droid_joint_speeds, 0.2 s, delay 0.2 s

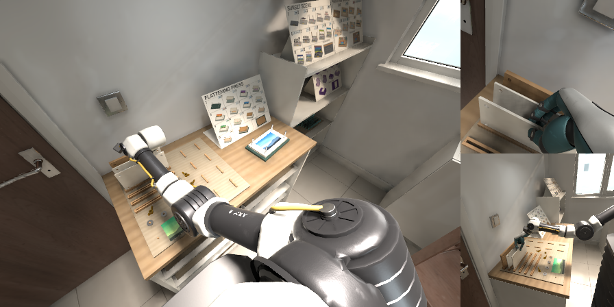R joints 46 -11 55 1 -62 11, 681 -79 122, 1 26 -97, 100 -1 0, 0, tips 16 39 123, 25 52 125, 7 53 125, -10 40 61, -21 40 55. Torso joints 424. Base. Head -40 46. Camera 57 -54 707, 53 -44 -72, -64 -77 0

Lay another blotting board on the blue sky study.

[0.08, 0.17, 0.24, -0.10, -0.63, 0.57, 1.00, 0.000, 0.000, 0.000, 0.000, 0.000, 0.000, 0.000, 0.000, 0.000, 0.000, 0.003, -0.005, 0.000, 0.001, -0.005, 0.000, 0.000, 0.000, 0.00, 0.00, 0.00]
